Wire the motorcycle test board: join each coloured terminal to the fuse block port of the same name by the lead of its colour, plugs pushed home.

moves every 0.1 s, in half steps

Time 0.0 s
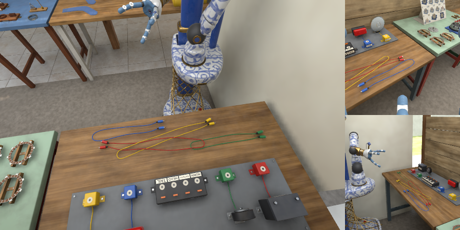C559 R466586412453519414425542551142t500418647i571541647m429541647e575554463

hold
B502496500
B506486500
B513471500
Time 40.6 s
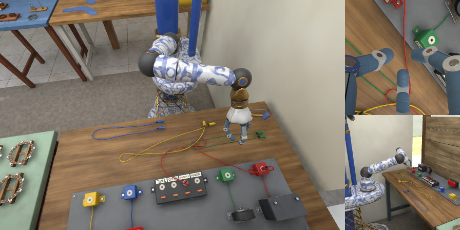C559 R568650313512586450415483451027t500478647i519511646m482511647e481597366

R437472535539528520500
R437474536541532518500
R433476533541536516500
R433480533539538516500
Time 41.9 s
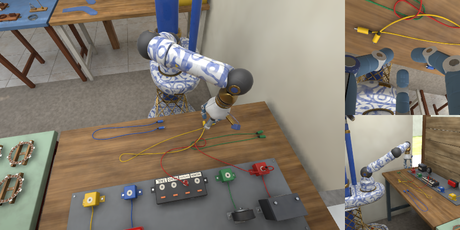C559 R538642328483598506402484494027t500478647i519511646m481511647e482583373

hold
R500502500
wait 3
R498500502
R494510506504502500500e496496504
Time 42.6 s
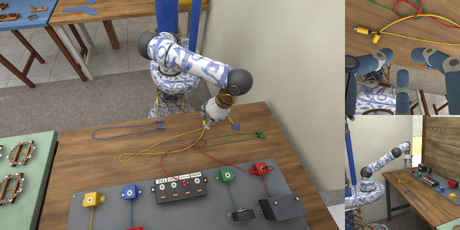C559 R538643328483598506402484494027t500478647i519511646m481511647e482583373

R485524515512504500500e496492506
R475540527518506499500e494486510
R463552537526510497500e489480516
R450562546532518495500e487476520
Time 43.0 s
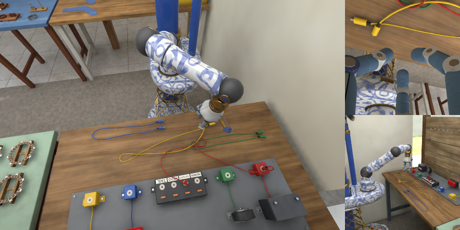C559 R533651334484597518401485497027t500478647i519511646m481511647e481580375

R440566552534528491500e485472525
R430564553533540487500e481470531
R422556549531554485500e481466535
R418548539525566483500e480464537
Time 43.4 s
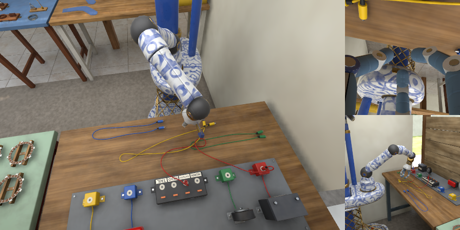C559 R519664346501590543403491521027t500478647i519510646m481511647e477574381

R415538523515574481500e480464541
R410528508505580482500e482464543
R404518494496582488500e486466543
R401512484490580492500e488470544
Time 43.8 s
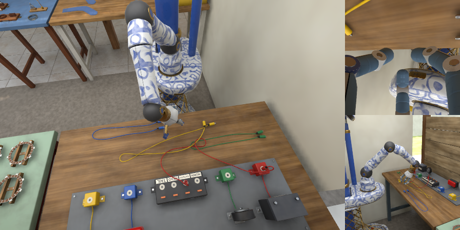C559 R501670349536586537429500570027t500478647i519511646m481511647e474566390

R401506482486572495500e490474540
R409500484486560499500e495476534
R424496487488548502500e497482526
R448496492492532502500e499488518
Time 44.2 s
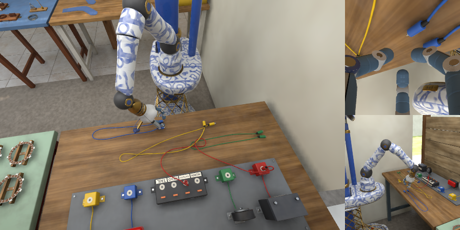C559 R483671345548587509467509594027t500478647i519511646m481511647e472562397

R472498497496516502500
hold
hold
hold
hold
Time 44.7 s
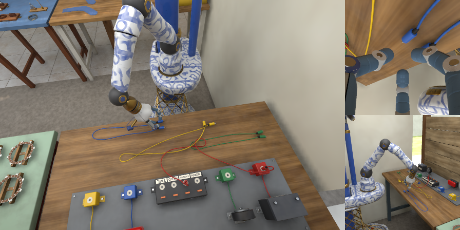C559 R479670344548588504473511596027t500478647i519511646m481511647e472561398

R506512502
R508528504500498500500
R508546504
R506554502500498500500
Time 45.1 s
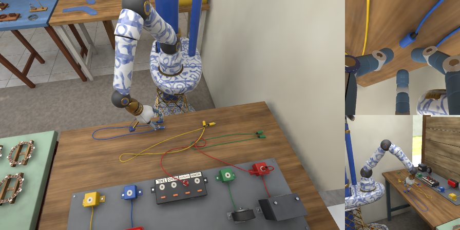C559 R480676345548588504472510596027t500478647i519511646m481511647e471563396

R504546500
R502532500
R500520502
R500514500t500503500i498499500m503498500
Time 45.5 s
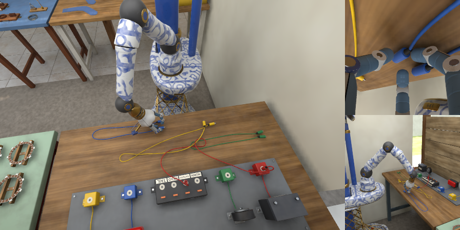C559 R481683345548588505472510595027t500478647i519510646m481511647e469566392

R500512500t500505500i496498500m505497500
R502514500t500505500
R502516500t500505500i499499502m505497500
R502516500t500500499i500499503m505497500
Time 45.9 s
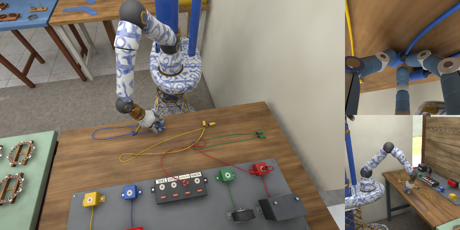C559 R480685345547588504472511595014t500482647i509507644m486508647e468567391

R502514500t500500499i506502503m505497499
Rm505497500
Ri507502503m501499499
Rt500508497i500497500m508495495
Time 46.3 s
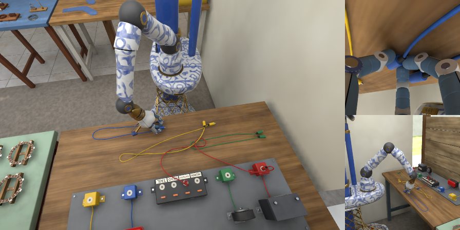C559 R480686345547588504472511595010t500481647i506506642m490507647e468568391

Rt500513494i493493496m515491490
Rt500518492i488490493m519488487
Rt500520489i485488489m521487484
R504498502t500530482i475483477m530481472
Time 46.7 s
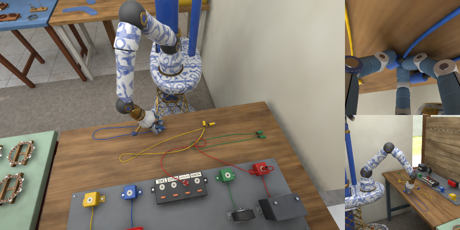C559 R480686345548588504472511595007t500482646i505505642m492506645e468568391

R504484500t500533479i472481472m533480468
R500450496496496506500t500530481i474482474m530480471
R494418490489492514500t500524486i479484481m524483479
R489404474481486521500t500523487i480485483m525483479
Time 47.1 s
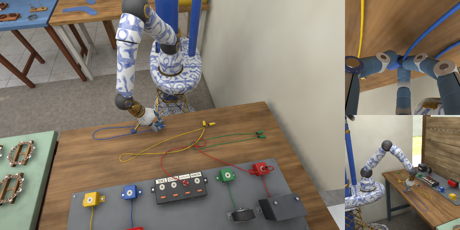C559 R480677344544590502469513594005t500483646i505506642m494506645e473562396

R482406453473480529500t500525485i478485481m526482476
R473418435469476535500t500524486i479485482m526483477
R469432423467474537500t500526484i477484479m528481474
R467448417465474537500t500529482i474482475m531480470
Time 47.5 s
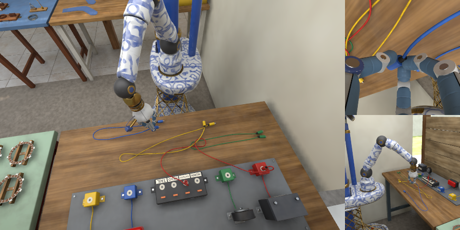C559 R474660331522597487450523583006t500483646i505506642m494506645e481555404

R465458415464472539500t500532479i471480471m533478465
R465468413462472541500
R466476411462472541500e506504492
R466484411462472541500e503508484
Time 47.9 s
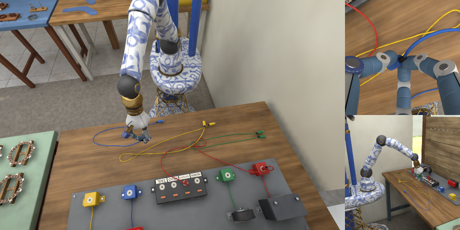C559 R467652312501594465427524564005t500484646i504506643m494506645e484555403

R466488409462472543500e503512476
R468494407462472543500
R468500405462472543500
R468508403462472541500
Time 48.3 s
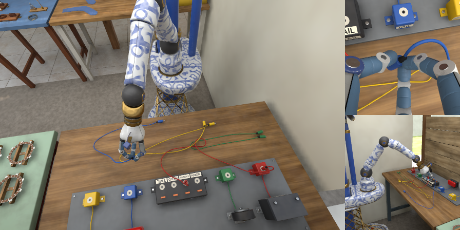C559 R460649294486582444412515545005t500484646i504506643m494506645e485558397

R470514399464474541500
R474524395466476539500
R482534397469476535500
R491540418473482527500
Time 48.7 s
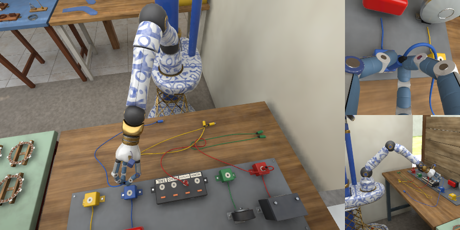C559 R454653269479559422403495523005t500484646i504506643m494506645e486570383

R500540442481488519500
R505528466490494512500
R503520484
Rt500529481i473481474m531479469
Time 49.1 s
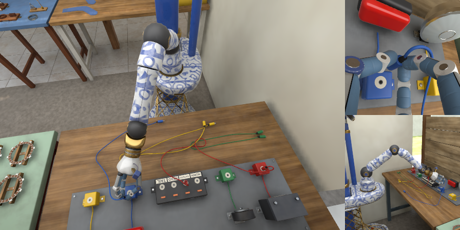C559 R455658260479550416402488517005t500484646i504506643m494506645e489578375

R500504500498500500500t500524486i478484481m526482477
Rt500523487i480485483m525483479
hold
Rm525483478
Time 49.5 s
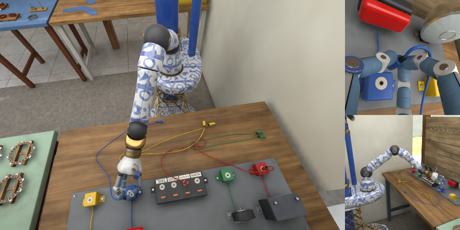C559 R455659260479549415402488517006t500484646i505506643m494506645e489578375

R498504508
R495508522498500504500
R495516528496500506500
R497528524496500506500
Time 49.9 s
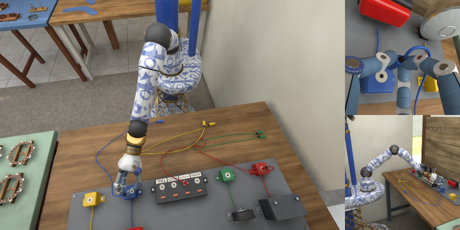C559 R455660263479548415402487517006t500484646i505506643m494506645e490578375

R497532516
R498526508
R500518502
R500514500
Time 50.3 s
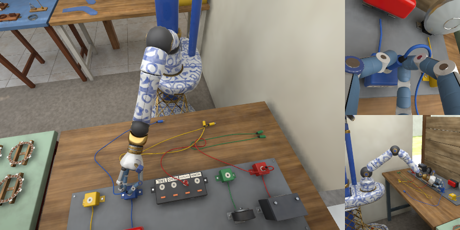C559 R454666266478546414403485517006t500484646i505506643m494506645e491580373

R500514500
R500514500t500525486i478484481m526482476
R500514500t500528483i475483477m529480472
Rt500530480i472481472m532479467
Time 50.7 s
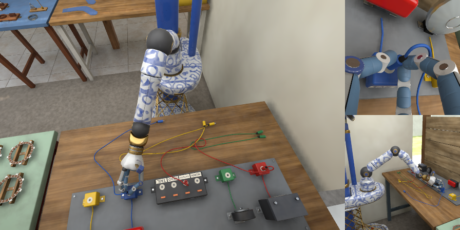C559 R454667265478545414403486517005t500484646i505506643m494506645e491581373

Rt500532479i471480470m533478465
hold
hold
R498518500
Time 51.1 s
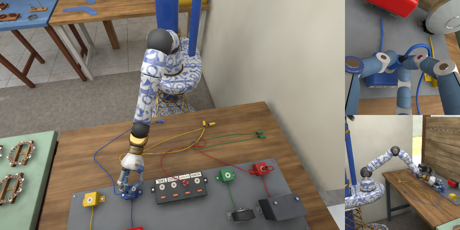C559 R455667265478545414403486517005t500484646i505506643m494506645e491581373

R498528500e510518488
R498536502e511520486
R498536502e506520488
R496536500504502500500e500518490
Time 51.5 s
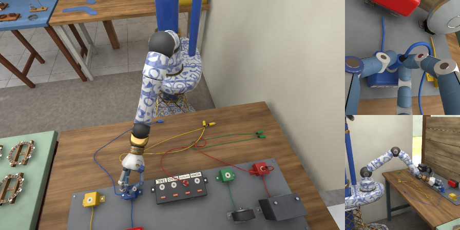C559 R455669266478543413403486517005t500484646i507505643m496506644e492583371

hold
R496534500
hold
R496530500t500525485i475484479m525482476
R496516500t500509496i490494494m509493493
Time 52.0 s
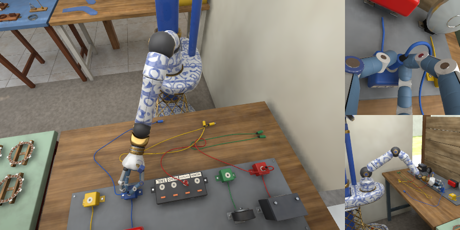C559 R455669266478543413403486518006t500484646i507506643m496507644e492583371

R496500500t500499500i500500501m499500500
R496498500t500499500i501500500m499500500
R498498500t500499499i502501500m499501499
R500496506t500499499i502501500m499501499
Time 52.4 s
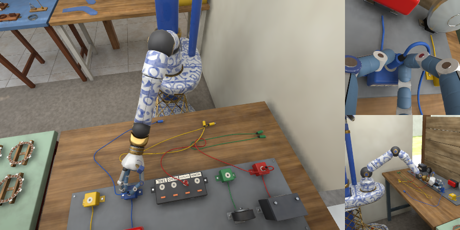C559 R454668266477546414403485518011t500480646i508506643m494508645e492582372

R503490520502500500500t500496500i506503501m495503500
R512476549506506496500t500495500i507503502m490504501
R521466573510512490500t500497501i508503503m490503502
R527462587519522479500t500501500i506502502m492502501
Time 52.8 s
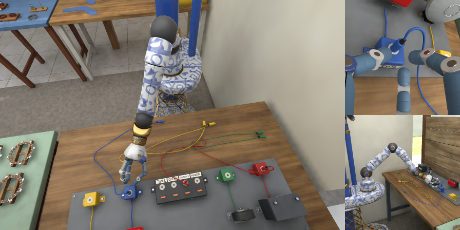C559 R457663277475551418403489523025t500476646i516510646m485511646e495574378

R526466593529532471500i504502501
R528470593533536465500t500502500
R528474591536538461500
R525478587536538457500
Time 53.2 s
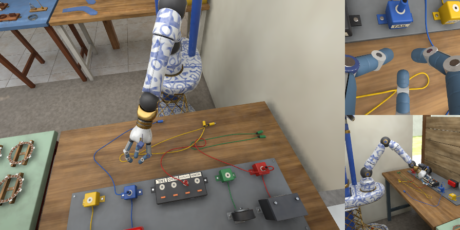C559 R462658297472574439412505547027t500478646i519511646m482512646e502561392

R525480585536536455500e504468546
R523484583536534455500e488474538
R519486583538534455500
R519488581536532453500
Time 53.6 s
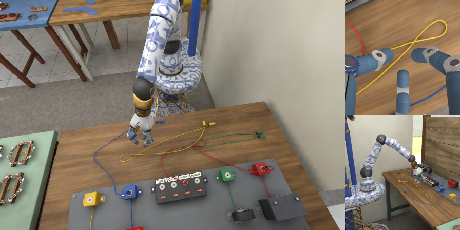C559 R467655315486593465430516570027t500478646i519511646m481512646e501555401

R519492581536530453500
R519496583534526453500
R519502583534524451500
R519508585532524451500
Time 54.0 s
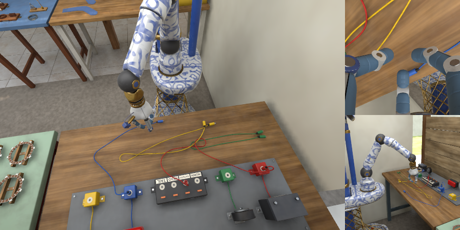C559 R471656333514598487451518585027t500478646i519511646m481512646e496553404

R519516587530522453500
R519532587530518455500
R517548581528516457500
R510558558521512465500
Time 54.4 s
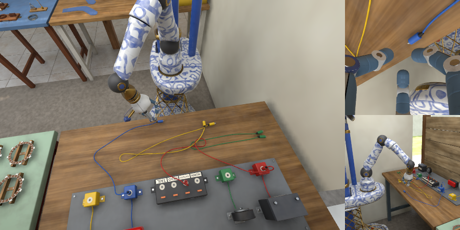C559 R476663351542591501468513594027t500478646i519511646m481512646e490555401

R507556536515508475500
R503540516509504486500
R502524506504502494500
hold
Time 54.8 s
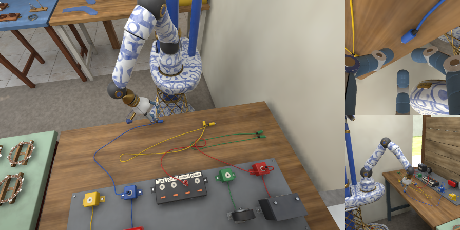C559 R477671354550586505472511595027t500478646i519511646m481512646e485560395

hold
R500500500
hold
R500502500
R508512502
R514526505500502502500
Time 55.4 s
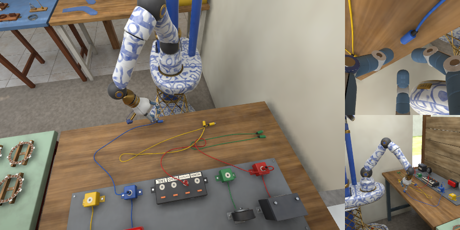C559 R477671354550586505472511595027t500478646i519511646m481512646e485560394

R514542507500504504500
R512552504500504506500
R506548502500504504500
R502534500
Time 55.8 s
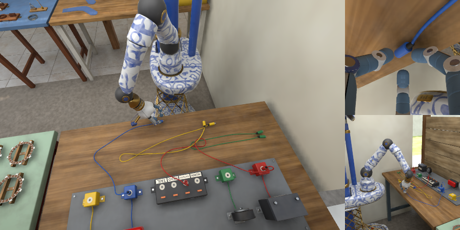C559 R480680355548588504474510596027t500478646i519511646m481512646e485563390

R500522502
R500514500t500502500i499499500m501499500
R502514500t500505500i499499502m503498501
R502516500
